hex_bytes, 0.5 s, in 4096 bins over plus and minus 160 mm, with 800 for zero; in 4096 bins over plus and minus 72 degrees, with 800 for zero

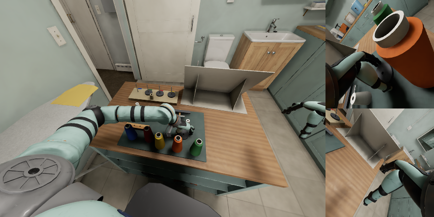R 424 325 207, 0 100 0, 21 0 98, 81, tips 13 -10 103, 18 89 104, 3 90 105. L 87 536 290, 0 100 -1, -99 0 -12, 65, tips 13 0 105, 18 -78 106, 3 -79 105. Base. Camera 558, -4 74 67, 100 5 0

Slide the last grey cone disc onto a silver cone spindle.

8008008008008008000008008008008008008008008008008028038068008008004E88007CC80080083A7FA80084C800800800800
